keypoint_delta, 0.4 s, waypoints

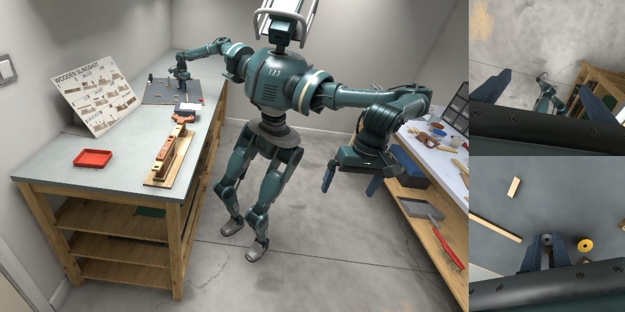R -288 654 1633, -1 100 -1, -82 0 57, 18. L 344 422 478, 1 100 0, -100 1 3, 110. Base. Camera 690, 6 58 81, 99 -10 0

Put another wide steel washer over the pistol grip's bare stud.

R502433479486499509514499489 L500500500 B500500500
